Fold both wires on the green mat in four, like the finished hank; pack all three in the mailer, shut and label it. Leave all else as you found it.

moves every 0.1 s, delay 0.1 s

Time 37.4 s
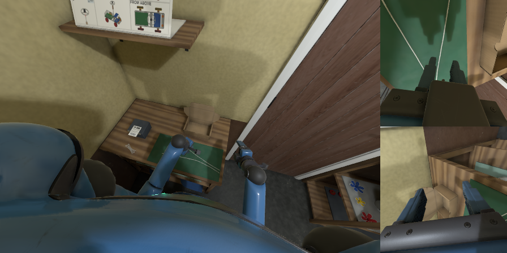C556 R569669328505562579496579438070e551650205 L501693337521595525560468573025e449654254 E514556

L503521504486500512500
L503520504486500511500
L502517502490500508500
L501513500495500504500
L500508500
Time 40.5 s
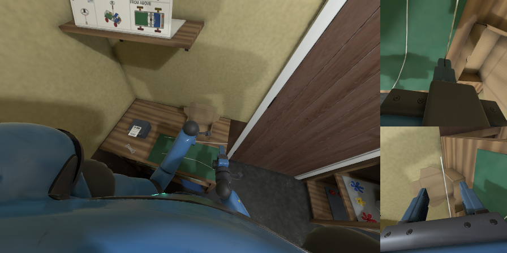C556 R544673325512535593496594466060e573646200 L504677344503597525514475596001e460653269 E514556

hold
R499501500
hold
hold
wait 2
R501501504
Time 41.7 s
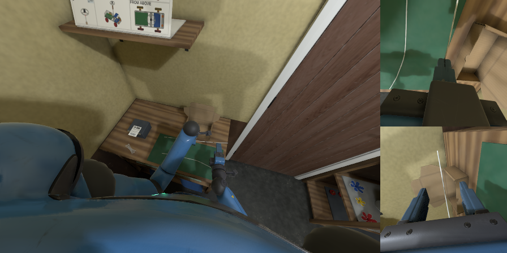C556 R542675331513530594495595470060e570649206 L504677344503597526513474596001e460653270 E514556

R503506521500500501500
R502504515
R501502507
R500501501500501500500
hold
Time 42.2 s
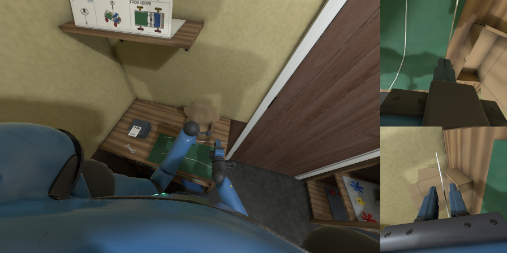C556 R543678342513531594494595470024e564651212 L504677344503597526513474596001e460653269 E514556

R500500500500500500476
hold
hold
hold
hold
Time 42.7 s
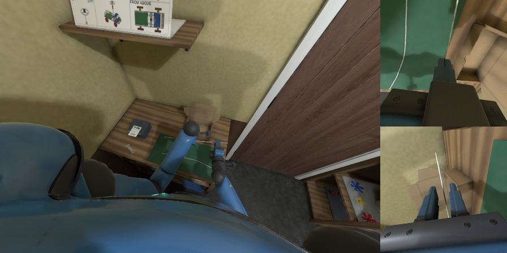C556 R543679342513531594494595470024e564652212 L504677344503597526513474596001e460653270 E514556

hold
hold
R500499500500500499500 L500500500500502500500
R499499499 L500500500500506501500
R498499498500499499500 L499499499500516504500
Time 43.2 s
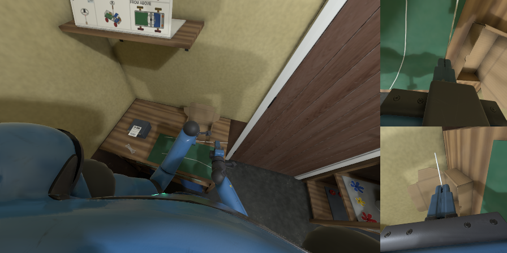C556 R543679342513531594494595470001e564652213 L504677344503597526514474596001e460653270 E514556

R498498496500499498500 L500499499501527507500
R497498494 L500500500501538510500
R495498494 L500500500501545512500
R494498495 L500500500502548513500
R494497495 L501500500502549513500
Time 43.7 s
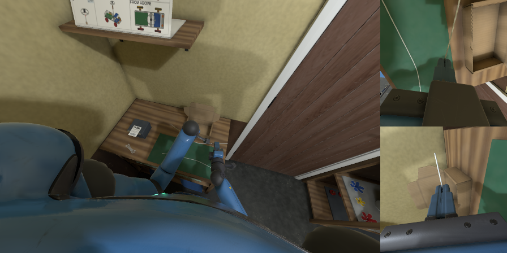C556 R542678340513530594496595470001e565651211 L504677344504597525560478577001e460653270 E514556

R493497496 L500500500502548513500
R492497497 L500499500502548513500
R491496497 L500500499501548513500
R492497497 L500500500501548513500
R492497498 L500500500501549513500
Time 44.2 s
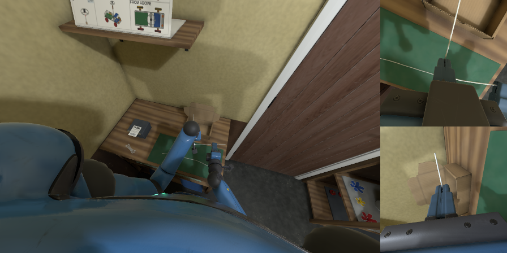C556 R538676338513530594496595470001e567651212 L504677344503597526599500487001e460653270 E514556

R492497498 L500500500502549513500
R492496499 L499500500502548512500
R492496500 L499499500502548513500
R493497502 L499499500502549513500
R495498504 L500500500501548513500
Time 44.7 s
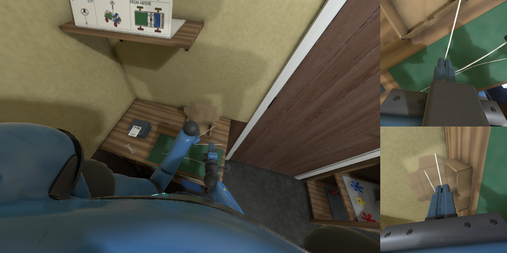C556 R533674337513530594496595470001e568651214 L504677344503597526547521414001e460653270 E514556

R496498505 L500501500501545512500
R497498505 L500500500502541511500
R499499503 L499500499502530508500
R500499502500500500513 L499500499501518505500
hold
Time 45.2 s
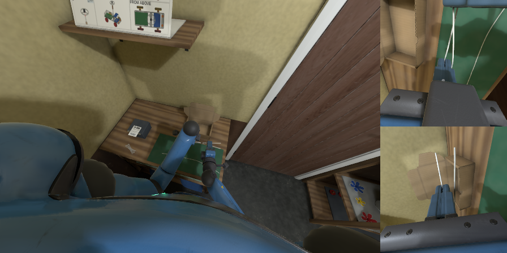C556 R531674339513530594496595470001e566652216 L504676344504597526472526408001e460653269 E514556

L498500500500499501500
R501499497 L499500500499493499500
R499499493500500500540 L500500500499489497500
R498499489500500500540 L500500500500488497500
R499499487500500500540 L500500500500489497500
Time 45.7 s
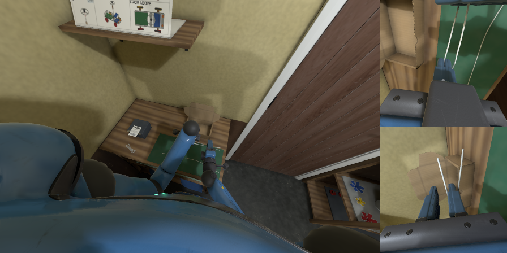C556 R531673338513530594496595470028e567652216 L504677344503597525471525408001e460653270 E514556

R498501487500500500536 L500499500500492498500
R498504488 L500499500500496499500
R499505491
R499505494
R499503496 L500500500
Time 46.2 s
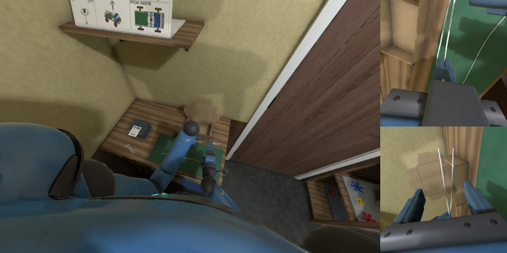C556 R530674332513531594496595470078e571651213 L504676344503597526483526405001e460653270 E514556

R500502498
hold
hold
hold
hold
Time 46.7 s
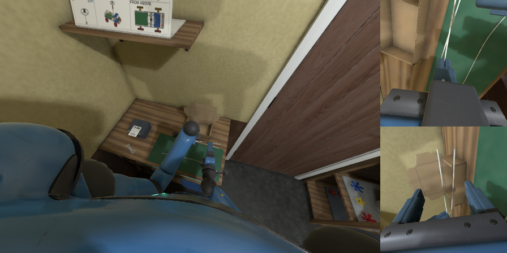C556 R530675330513530594496595470078e572651213 L504677344503597526483526405001e460653270 E514556

hold
hold
hold
hold
hold
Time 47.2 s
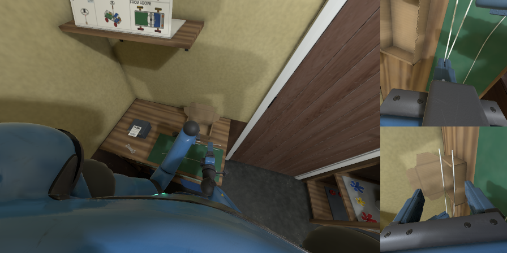C556 R530676330513531594496595470078e572651213 L504677344503597526483526405001e460653270 E514556

hold
hold
hold
hold
hold
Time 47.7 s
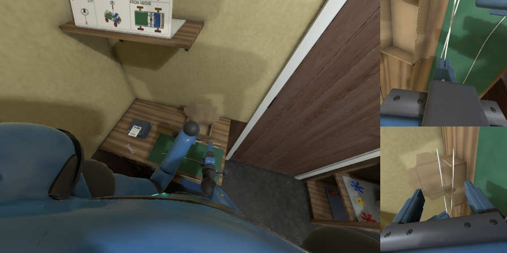C556 R530675330513531594496595470078e572651213 L504677344503597526483526405001e460653270 E514556

hold
hold
hold
hold
hold
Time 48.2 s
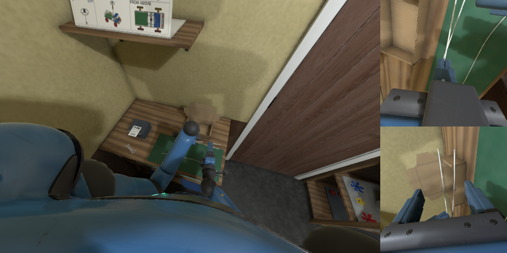C556 R530675330513531594496595470078e572651213 L504677344503597526483526405001e460653270 E514556

hold
hold
hold
hold
hold
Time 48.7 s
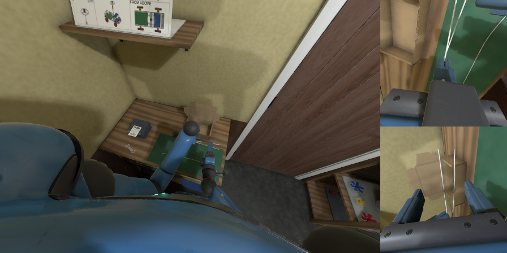C556 R530675330513531594496595470078e572651213 L504677344503597526483526405001e460653270 E514556

hold
hold
hold
hold
hold
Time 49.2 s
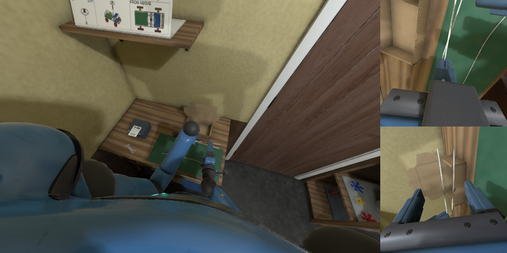C556 R530675330513531594496595470078e572651213 L504677344503597526483526405001e460653270 E514556

hold
R500501502
R500503505
R500506510
R501508514
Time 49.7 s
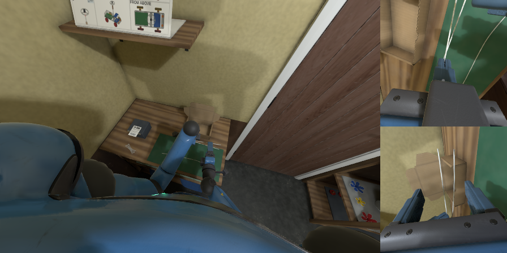C556 R530676332513531594496595470078e571651213 L504677344503597526483526405001e460653270 E514556

R502507516500501501500
R502506515
R501504512
R501502507
R501500503
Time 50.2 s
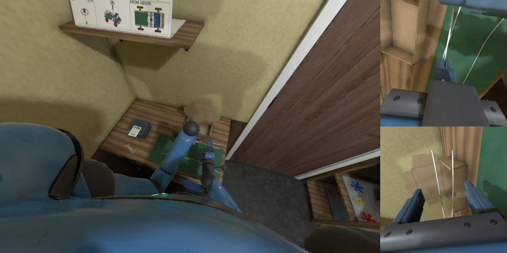C556 R531680339514531594495595470078e566652217 L504677344503597526483526405001e460653270 E514556

hold
hold
R500500500500500500460
R500500500500500500460
R500500500500500500460
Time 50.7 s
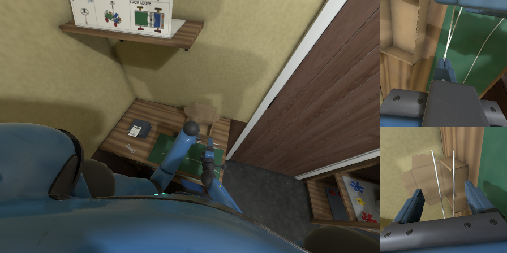C556 R531680340514531594495595470078e565652218 L504677344503597526483526405001e460653270 E514556

hold
R500500500500500500460
R500500500500500500460
R500499500500500500462
hold
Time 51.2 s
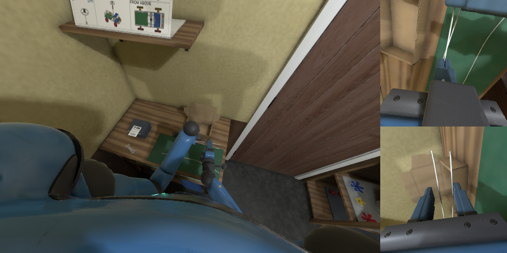C556 R531680340514531594495595470038e565652218 L504677344503597526483526405001e460653270 E514556

hold
hold
hold
hold
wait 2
R500500500501502507500 L501499500
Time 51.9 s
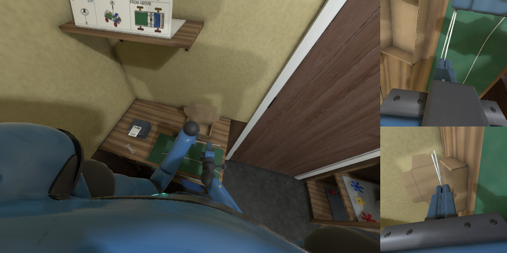C556 R531680340514531594495595470002e565652218 L504677344503597526483526405001e460653270 E514556

R500500500502505516500 L502498500
R499500499504509527500 L503497500
R499500500505512537500 L505495501
R499499500506513544500 L507495501
R498499500507514547500 L508496500
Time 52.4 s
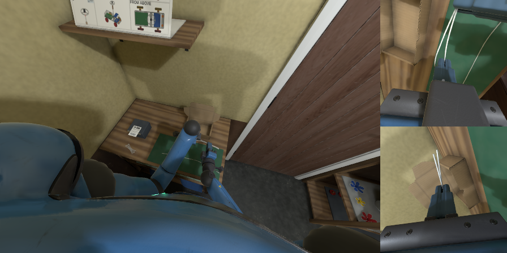C556 R531680340514531594463590476002e565652218 L505676344503597526483526405001e461653271 E514556

R498499500507515547500 L509496499
R499499501507515547500 L510497499
R499499500507515548500 L510498499
R500499500507515547500 L510498499
R500499500507516547500 L510499499
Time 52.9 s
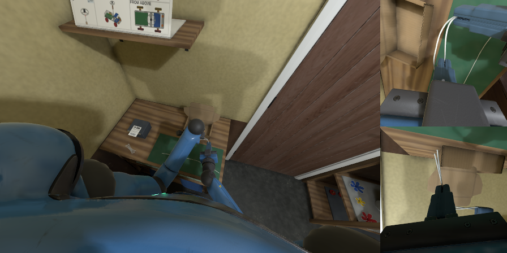C556 R531680340513531594402518508002e565652218 L510673344503597526483526405001e464652273 E514556

R500499500507516547500 L510500499
R500500500507515547500 L509501498
R500500500507515548500 L509502498
R500500500507515548500 L508504498
R500499500507515546500 L506505497
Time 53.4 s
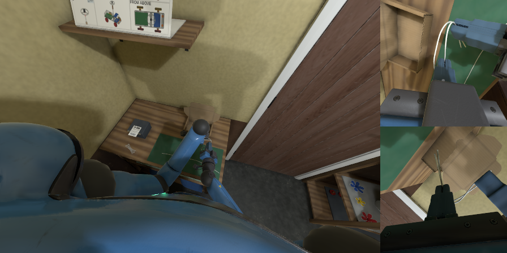C556 R531680340513531594432434531002e565652218 L516673343503597526483526405001e466651274 E514556

R500500499506514543500 L505505497
R500501499505512538500 L504505498
R500503499504509526500 L503504498
R500504499502505515500
R500504499501502507500 L500501500
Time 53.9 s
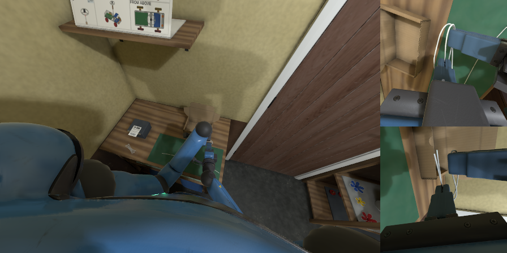C556 R531681340513531594501405531002e566652218 L518676342503597526483526405001e466651274 E514556

R500503499500501502525
hold
hold
hold
hold
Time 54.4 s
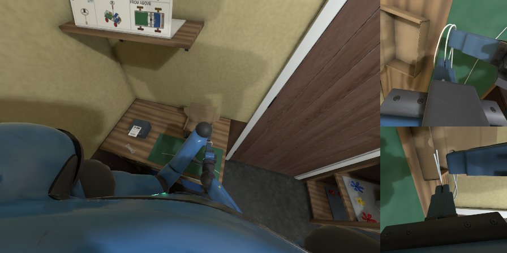C556 R530682340513531594508405530002e566652218 L518676342503597526483526405001e466651274 E514556

hold
R500500499
R499500498
R499500497
R498498493500500499500
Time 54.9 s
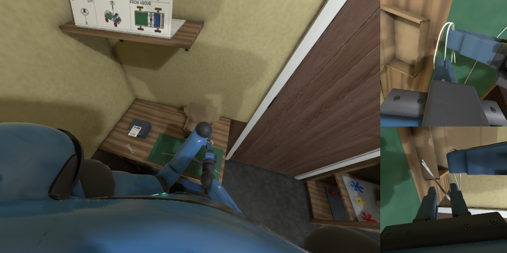C556 R530682339514531594508405530027e566652218 L518676342503597526483526405001e466651274 E514556

R498496489500499498500
R499493488500499498500
R501490489
R503488493500500499500
R504489498
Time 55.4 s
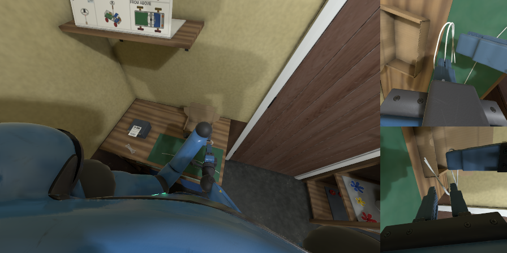C556 R530679334513531594505405531027e569651215 L518676342503597526483526405001e466651274 E514556

R503493500
R501496500500500500531
hold
hold
hold
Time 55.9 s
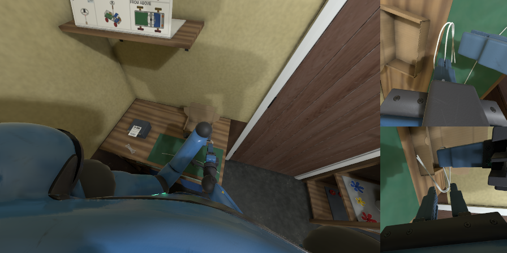C556 R531676333513531594505405531027e570651213 L518676342503597526483526405001e466651274 E514556

hold
hold
hold
hold
R500499501
R501500504
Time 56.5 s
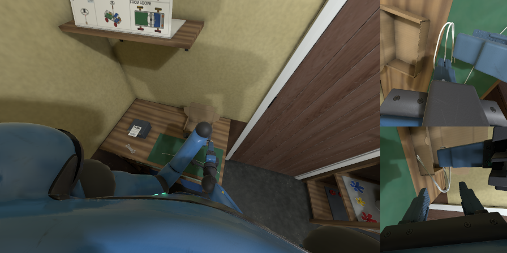C556 R531676333513531594505405531058e570651213 L518676342503597526483526405001e466651274 E514556

R501502507
R502504511
R502505514
R502504514
R502503511500500500460
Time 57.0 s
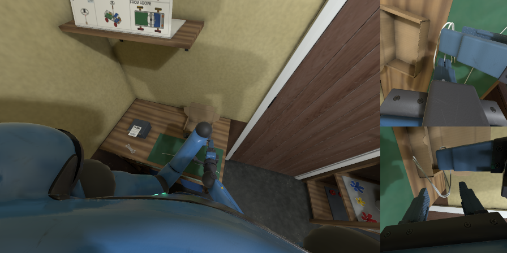C556 R532678339513531594505405531058e567652216 L518676342503597526483526405001e466651274 E514556

R501502506500500500460
R500500502500500500460
R500500499500500500460
R500500499500500500462
hold
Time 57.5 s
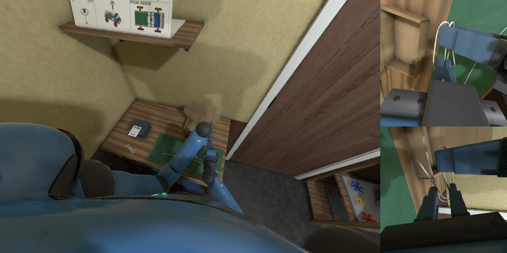C556 R533678341514531594505405531019e565652218 L518676342503597526483526405001e466651274 E514556

hold
hold
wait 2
L500499499500500499512
hold
hold
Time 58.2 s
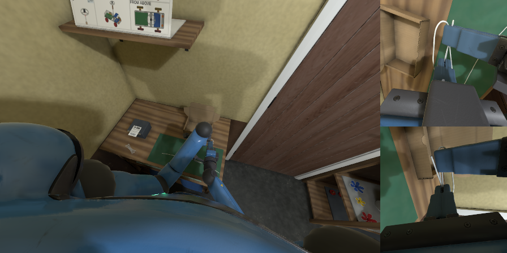C556 R532678341514531594505405530003e565652218 L518676342503597526483526405001e466652274 E514556

hold
hold
hold
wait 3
L500500500
L500500500499500497500
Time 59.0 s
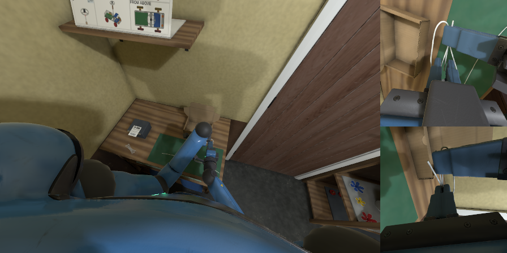C556 R532678341513531594505405531003e565652218 L518676342504597526483526405012e466652273 E514556

L501499499498502491500
L501498498497505482500
L502497497495508471500
R499499500 L502496496494510464500
L501494497493511461500
